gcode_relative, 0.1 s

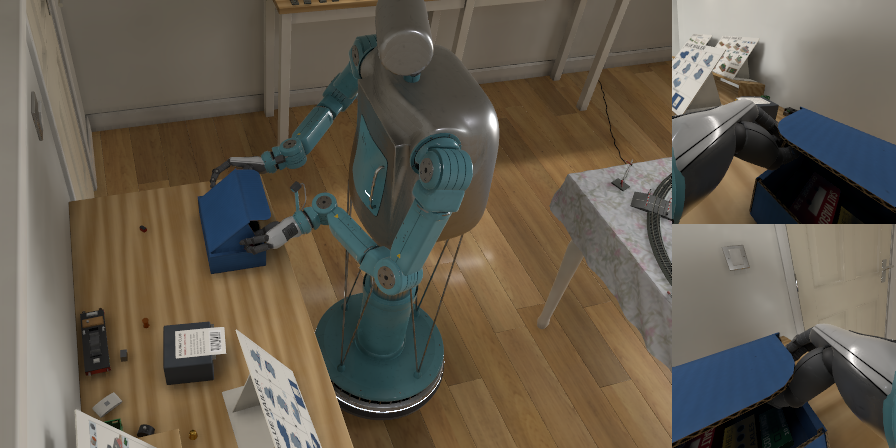R 473 -193 97, 68 53 -51, 69 -70 20, 50, tips 15 14 124, 21 80 125, 4 79 126. L 451 18 99, 78 -37 -50, -52 -83 -20, 0, tips 19 -39 124, 22 -57 127, 4 -51 125. Base. Camera 689 1256 1453, -25 -66 -71, -95 29 7

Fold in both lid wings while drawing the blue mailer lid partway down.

T1 G91 G1 X-7.9 Y-4.7 Z3.1 A-0.3 B-1.0 C1.5 S50.2
T2 G91 G1 X0.0 Y0.0 Z0.0 A0.0 B0.0 C0.0 S0.5
